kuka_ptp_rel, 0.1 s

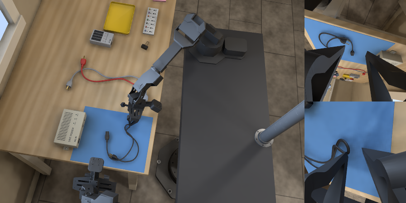R joints 50 39 78 15 42 -143, 408 -4 19, 11 41 -91, 8 -91 -40, 25. L joints 12 22 88 35 66 -93, 499 266 122, 0 -53 -85, 100 -2 2, 36. Camera 350 447 1257, -2 -42 -91, -99 -9 6

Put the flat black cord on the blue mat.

R: PTP_REL {A1 -0.22, A2 -0.34, A3 0.39, A4 -0.16, A5 0.51, A6 0.00}
R: GRIP(25.3)
